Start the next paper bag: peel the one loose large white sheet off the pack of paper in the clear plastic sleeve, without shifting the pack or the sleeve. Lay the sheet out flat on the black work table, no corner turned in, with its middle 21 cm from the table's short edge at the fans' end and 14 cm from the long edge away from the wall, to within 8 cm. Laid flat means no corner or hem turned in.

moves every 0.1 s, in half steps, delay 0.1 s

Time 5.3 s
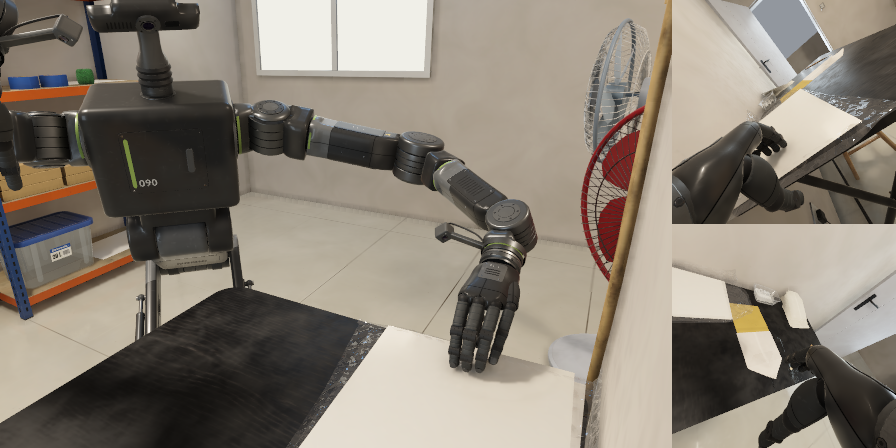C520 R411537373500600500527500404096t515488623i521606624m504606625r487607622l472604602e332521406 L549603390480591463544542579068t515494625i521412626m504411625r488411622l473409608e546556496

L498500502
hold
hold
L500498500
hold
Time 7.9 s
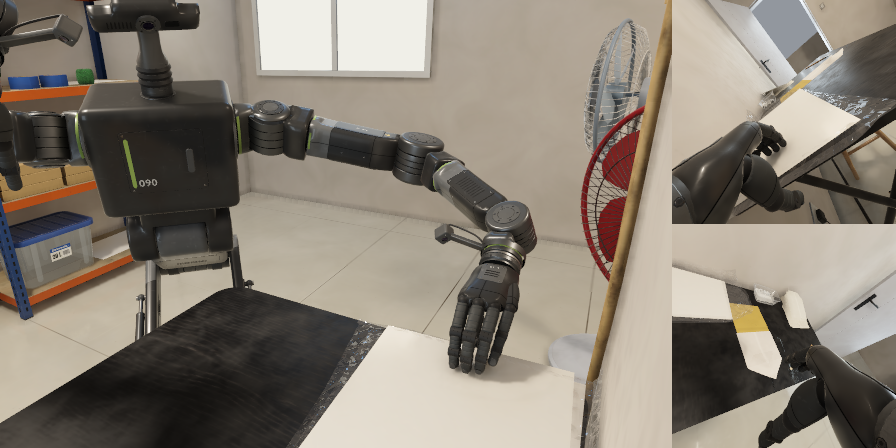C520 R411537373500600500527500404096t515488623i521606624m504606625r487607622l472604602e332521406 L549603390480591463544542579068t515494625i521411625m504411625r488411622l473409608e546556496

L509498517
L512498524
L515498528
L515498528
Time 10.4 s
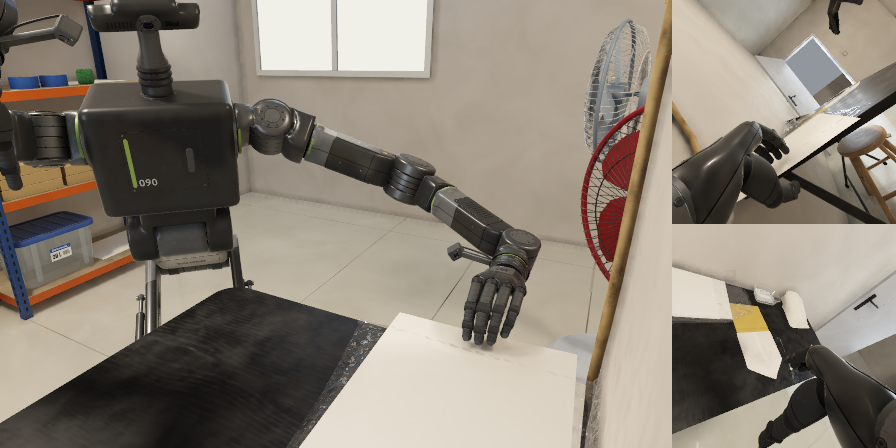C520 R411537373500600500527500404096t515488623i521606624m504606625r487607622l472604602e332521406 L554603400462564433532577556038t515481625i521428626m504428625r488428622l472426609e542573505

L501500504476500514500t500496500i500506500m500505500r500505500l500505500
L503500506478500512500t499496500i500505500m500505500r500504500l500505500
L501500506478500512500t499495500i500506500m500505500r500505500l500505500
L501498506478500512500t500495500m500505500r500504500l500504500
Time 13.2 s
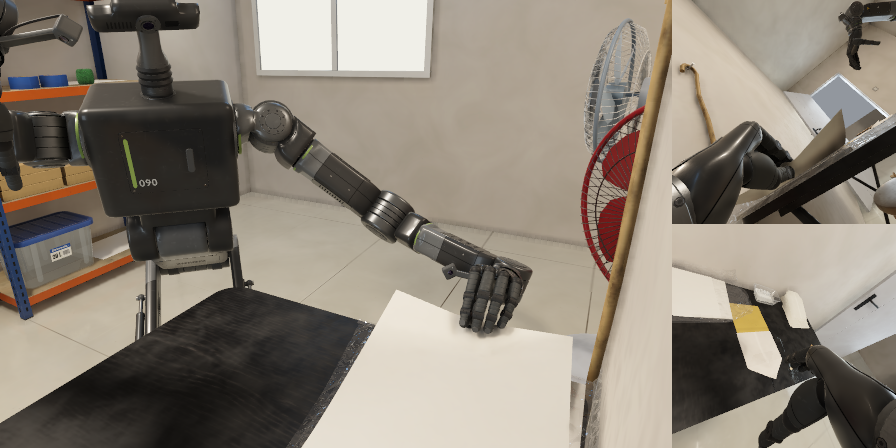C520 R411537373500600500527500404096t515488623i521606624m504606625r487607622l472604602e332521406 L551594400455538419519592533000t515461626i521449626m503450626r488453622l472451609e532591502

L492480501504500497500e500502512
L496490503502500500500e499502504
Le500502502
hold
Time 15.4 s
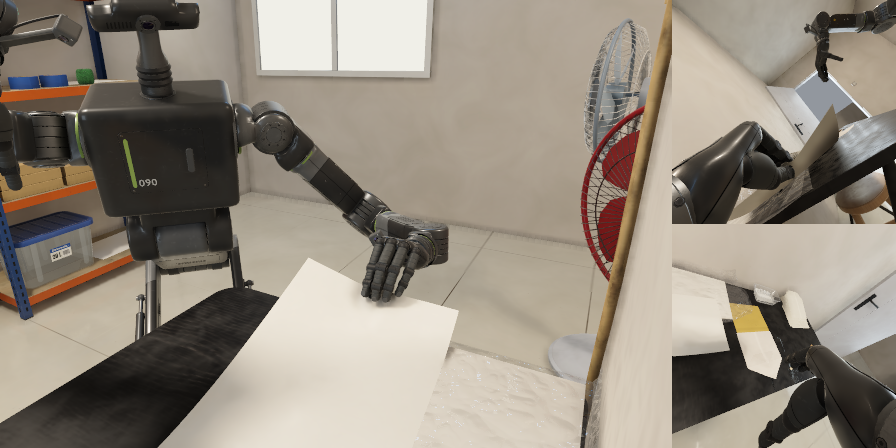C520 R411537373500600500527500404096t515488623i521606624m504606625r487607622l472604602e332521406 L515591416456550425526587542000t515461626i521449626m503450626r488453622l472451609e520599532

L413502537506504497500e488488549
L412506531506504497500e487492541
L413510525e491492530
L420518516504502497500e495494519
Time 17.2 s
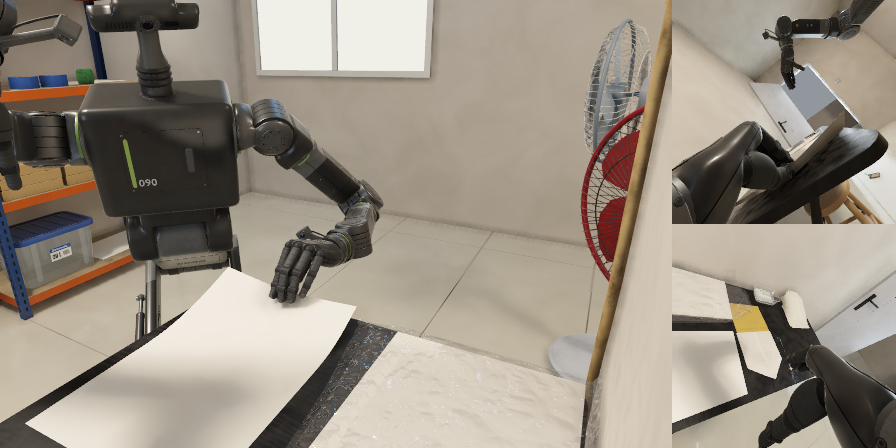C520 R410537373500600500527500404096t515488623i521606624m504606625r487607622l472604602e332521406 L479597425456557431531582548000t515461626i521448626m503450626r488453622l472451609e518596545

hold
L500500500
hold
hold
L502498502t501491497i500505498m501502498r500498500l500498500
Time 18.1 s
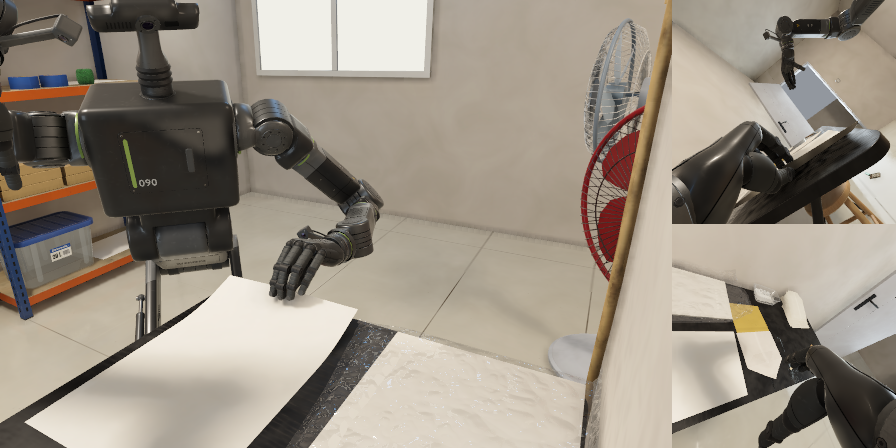C520 R410537373500600500527500404096t515488623i521606624m504606625r487607622l472604602e332521406 L479596425456557431531582548013t515468625i521439626m504440625r487437623l471435610e518596545

L510496510500504500500i500494500r501496499l501495499
L519500517500508500500t500502500m500497500r500496500
L531498525500512500500
L543498535500516500500t500506500i500494500m500495500r500493500l500494500
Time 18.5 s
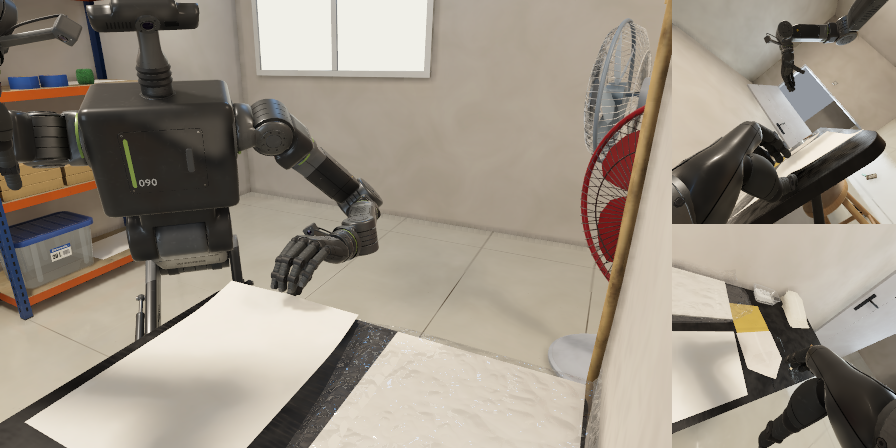C520 R410537373500600500527500404096t515488623i521606624m504606625r487607622l472604602e332521406 L482596427454557432533582547025t515473625i521433626m504433625r488433622l472431609e517596546

L550494542500520500500t500511500i500489500m500489500r500489500l500489500e505486515
L560486540500524500500t500512500i500489500m500489500r500489500l500489500e519478505
L567470533500526500500e535472490
L566452515502524500500e545470476
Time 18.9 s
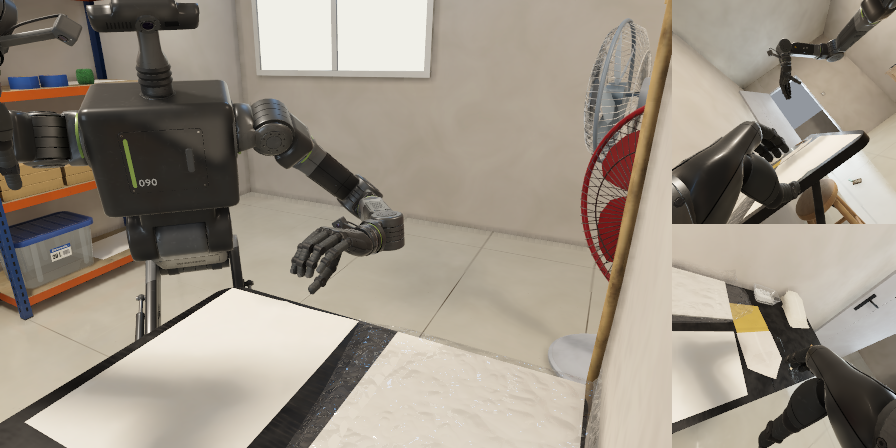C520 R410537373500600500527500404096t515488623i521606624m504606625r487607622l472604602e332521406 L491594436445557439539582542047t515484625i521422626m504422625r487422622l472419609e518593549

L559438500502518500500t500501500e551466465
L549436490500512500500e541474465
L541444489e521494468
L531460493e508504476
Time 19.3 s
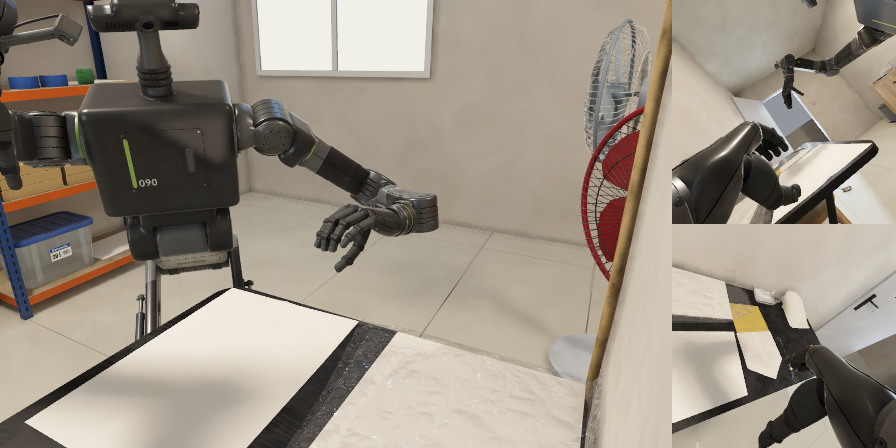C520 R411537373500600500527500404096t515488623i521606624m504606625r487607622l472604602e332520407 L503582436439557446543582538050t515486625i521421626m504421625r487420622l472418609e527588542

L520474497
L510488498
hold
hold
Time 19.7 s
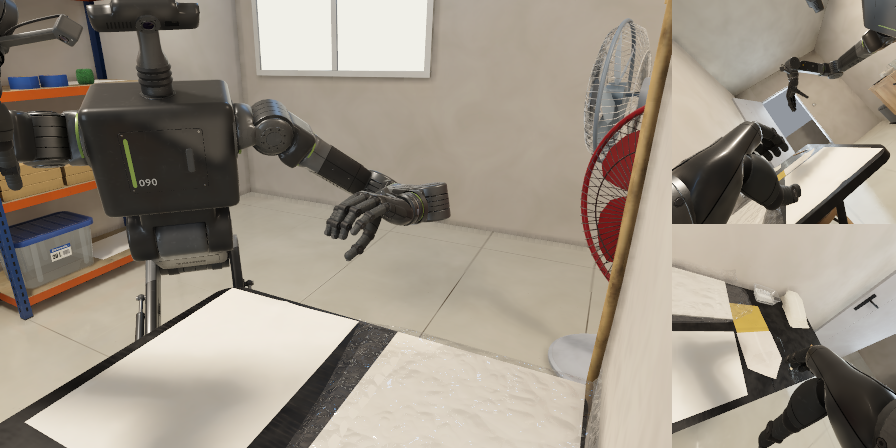C520 R411537373500600500527500404096t515488623i521606624m504606625r487607622l472604602e332521406 L506578436439557446543582538050t515486625i521421626m504421625r487420622l472418609e527588540

hold
hold
hold
hold
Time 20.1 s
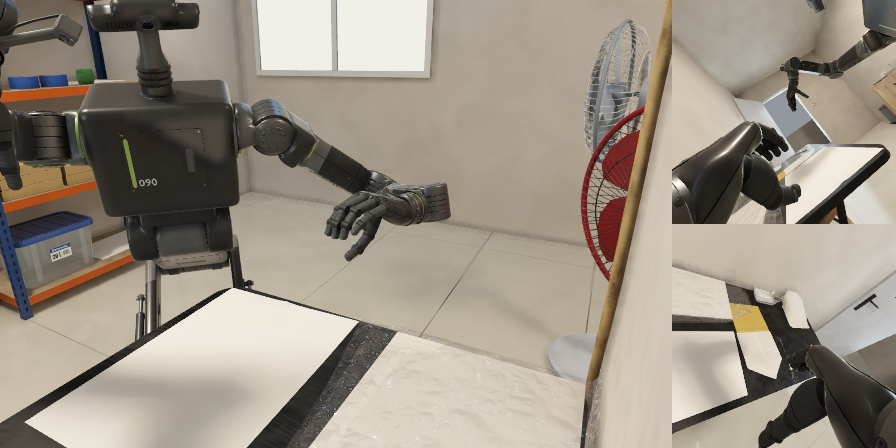C520 R410537373500600500527500404096t515488623i521606624m504606625r487607622l472604602e332521406 L506579436439557446543582538050t515486625i521421626m504421625r487420622l472418609e527588540

hold
hold
hold
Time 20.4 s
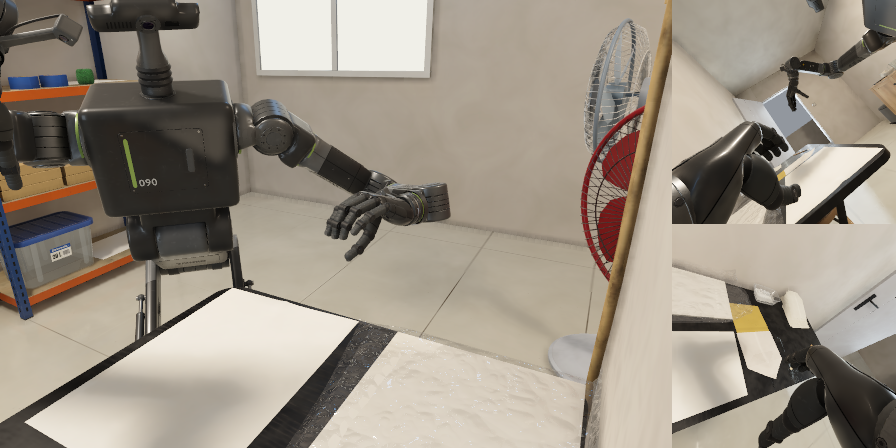C520 R410537373500600500527500404096t515488623i521606624m504606625r487607622l472604602e332521406 L506579436439557446543582538050t515486625i521421626m504421625r487420622l472418609e527588540

hold
hold
hold
hold
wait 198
done
